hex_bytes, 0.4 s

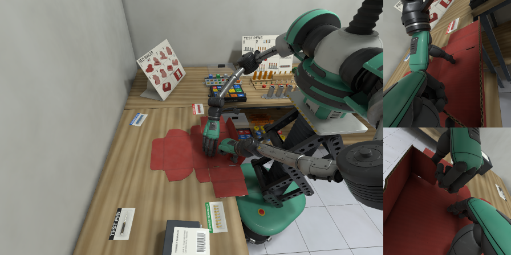R 105 698 593, -2 100 -2, -19 -3 -98, 96, tips 15 -12 122, 21 105 124, 4 109 125, -13 106 121, -28 103 103. L 161 676 515, -6 100 7, 58 10 -81, 7, tips 13 -16 108, 20 -34 79, 6 -44 74, -10 -40 66, -21 -39 60. Base. Camera 713, -1 69 72, 100 1 0

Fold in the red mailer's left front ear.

8008008008008008001468008008008008008007FD7E1803800800800800800800A2475E8D07FA813943F8580080080080681F7FF800800800800800800800800800800800800
